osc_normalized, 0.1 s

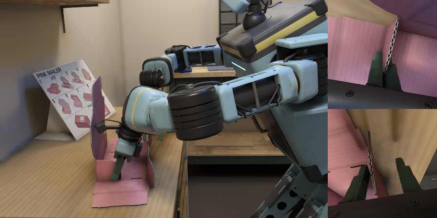R 441 -104 42, 3 38 -92, -100 0 -3, 44. L 553 142 17, 37 0 -93, 0 -100 0, 2. Base. Camera 435 1101 457, -3 -97 -25, -100 4 -4

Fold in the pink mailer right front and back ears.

[0.059, -0.078, -0.013, 0.036, -0.008, 0.000, 0.26, 0.000, 0.000, 0.000, 0.000, 0.000, 0.000, 1.00, 0.000, 0.000, 0.000]
